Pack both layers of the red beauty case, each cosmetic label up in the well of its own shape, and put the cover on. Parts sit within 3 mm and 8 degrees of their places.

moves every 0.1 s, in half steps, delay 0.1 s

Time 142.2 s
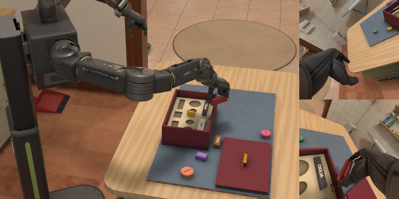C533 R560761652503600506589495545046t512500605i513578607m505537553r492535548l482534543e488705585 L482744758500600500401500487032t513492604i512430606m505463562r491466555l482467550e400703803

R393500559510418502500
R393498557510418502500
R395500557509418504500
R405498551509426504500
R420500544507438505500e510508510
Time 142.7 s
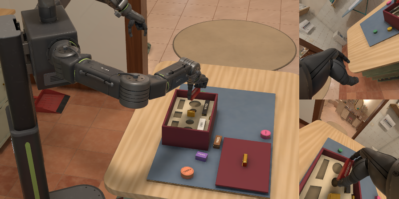C533 R535761665495599512543491590046t513500605i513578607m505537553r492536547l482535543e485708580 L482744758500600500401500487032t513492604i512430606m505463562r491466555l482467550e400703803

R441504531505454505500
R463508521504472503500
R482522511504486503500
R491536504
R496542499
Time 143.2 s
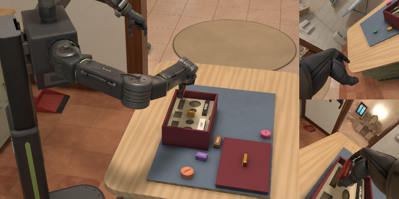C533 R528764669491599513524489597046t513500605i513578607m505537553r492536547l482535543e486709581 L482744758500600500401500487032t513492604i512430606m505463562r491466555l482467550e400703803

R498536500
R498524500
hold
hold
hold
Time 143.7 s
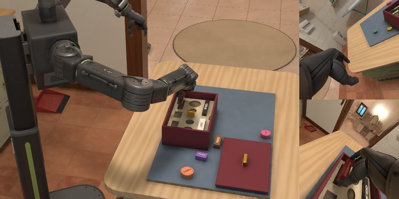C533 R527770670490599514523489597046t513500605i513578607m505537553r492536547l482535543e486712582 L482744758500600500401500487032t513492604i512430606m505463562r491466555l482467550e400703803

R498506500498500500500
R498516500
R498522500496500497500
R498524500
R498520500
R498516500
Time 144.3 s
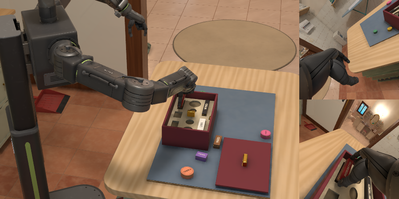C533 R527774670491599512523491597046t513500605i513578607m505537553r492536547l482535543e487714583 L482744758500600500401500487032t513492604i512430606m505463562r491466555l482467550e400703803

R500508500
R500504498
R498502498497500493500
R494502497493500484500
R492504500487500481500
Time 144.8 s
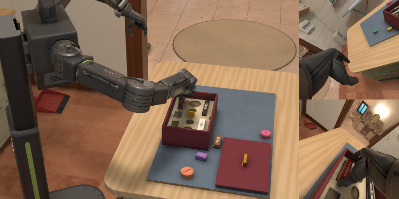C533 R528776669493599511523491597046t513500605i513578607m505537553r492536547l482535543e487714583 L482744758500600500401500487032t513492604i512430606m505463562r491466555l482467550e400703803

R491504504483500484500
R493506505481500492500
R497504506484500497500e516484522
R499502504490500500500
hold
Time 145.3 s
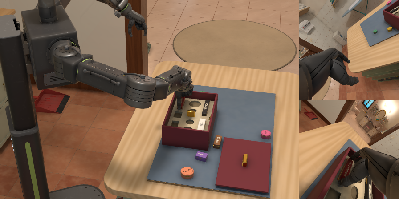C533 R527777670501600499523501597046t513500605i513578607m505537553r492536547l482535543e489711585 L482744758500600500401500487032t513492604i512430606m505463562r491466555l482467550e400704803

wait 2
Rt500507501i500493501
Rt500502500i500498500
Rt500499500i500501500
Rt500499500i500501500
Rt500498500i500501500
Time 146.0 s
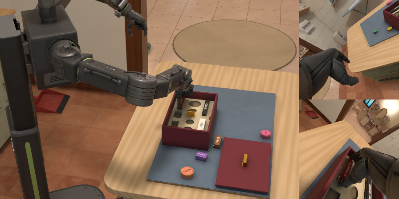C533 R527777670501600498523502597049t513498605i513580606m505537553r492536547l482535543e489710586 L482744758500600500401500487032t513492604i512430606m505463562r491466555l482467550e400704803

Rt500498500i500502500
hold
Rt500498500i500502500m500499503r500500501l500499502
Rt500497499i500503499m500499506r500497503l501498503
Rt500497499i500504499m500499507r500498505l501498505
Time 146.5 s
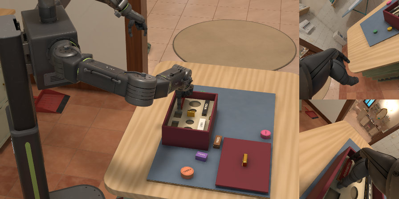C533 R527777670501600498523502597053t513494605i513583606m505536556r492535548l482534545e489710586 L482744758500600500401500487032t513492604i512430606m505463562r491466555l482467550e400704803

R498496500i500504499m500500505r500499503l500500503
R496488499m500500504r500500502l500500503
R496476499t500499500r500500502
R498454498
R503438494r500500502l500500501
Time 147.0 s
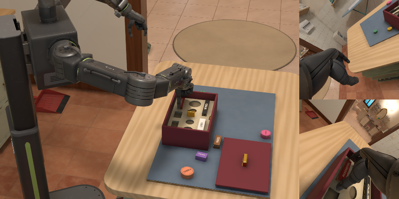C533 R527775670501600498523502597057t513492604i513586605m505536562r492534553l482533549e489710585 L482744758500600500401500487032t513492604i512430606m505463562r491466555l482467550e400704803

R516440481r500500502
R530454461500502500500
R553474435
R570488412502504500500
R585496396e491506484
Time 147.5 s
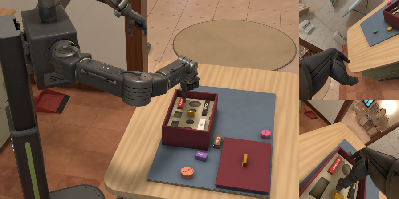C533 R535765660501600499524501597057t513492604i513586605m505536562r492534555l482533549e486708581 L482744758500600500401500487032t513492604i512430606m505463562r491466555l482467550e400704803

R591498389502504500500e495508495
R594500386e503508505
R592500385500504500500e513508515
R586498393500504500500e516512523
R578498403e524512533
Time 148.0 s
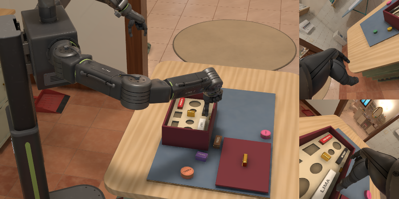C533 R556765636500600500526500597057t513492604i513586605m505536562r492534555l482533550e486710581 L482744758500600500401500487032t513492604i512430606m505463562r491466555l482467550e400703803

R559500426
R541504449498502498500
R522514472
R509528487
R501542496
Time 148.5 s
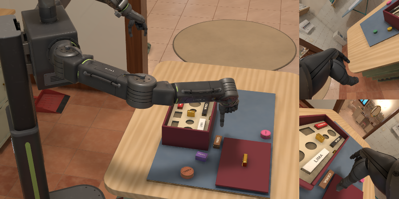C533 R565767625500600500527500596057t513492604i513586605m505536562r492534555l482533550e489712586 L482744758500600500401500487032t513492604i512430606m505463562r491466555l482467550e400703803

R500546500
R498542502
R498530502500500500500
hold
hold
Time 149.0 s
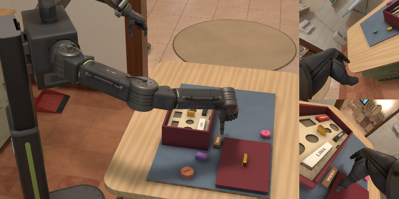C533 R565775625500600500527500596057t513492604i513586605m505536562r492534555l482533550e490716588 L482744758500600500401500487032t513492604i512430606m505463562r491466555l482467550e400703803

hold
hold
R489500494
R480500488
R469498482
R467498479
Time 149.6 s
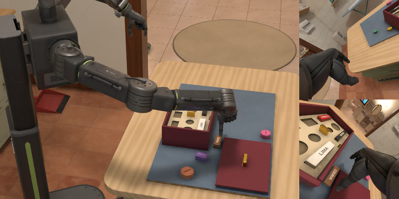C533 R563776624500600500527500596057t513492604i513586605m505536562r492534555l482533550e489716586 L482744758500600500401500487032t513492604i512430606m505463562r491466555l482467550e400703803

R474506485
R485518491
R494532497
R498542500e508514514
R498540502e508514514
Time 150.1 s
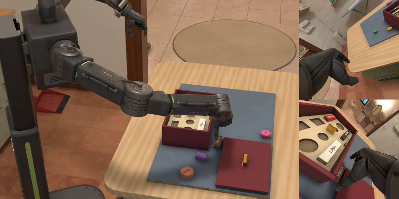C533 R560779621500600500527500596057t513492604i513586605m505536562r492534555l482533550e486717582 L482744758500600500401500487032t513492604i512430606m505463562r491466555l482467550e400703803

R498530502e506512511
R496522501e506510509
R496516499
R498518500
R498520500
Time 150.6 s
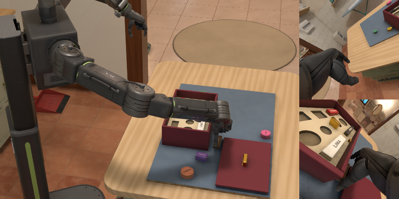C533 R560786621500600500527500596057t513492604i513586605m505536562r492534555l482533550e487719584 L482744758500600500401500487032t513492604i512430606m505463562r491466555l482467550e400704803

R498518500
R498514500
hold
R498502502
hold
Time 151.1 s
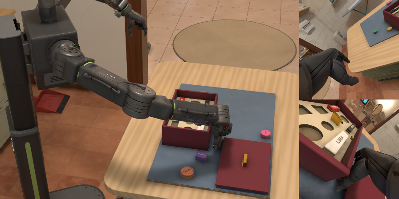C533 R560789621500600500527500596057t513492604i513586605m505536562r492534555l482533550e487721585 L482744758500600500401500487032t513492604i512430606m505463562r491466555l482467550e400704803

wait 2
Rt500504501i500497501
Rt500506501i500495501
Rt500506500
Ri500497500
Rt500503500i500497500
Rt500505500i500497500
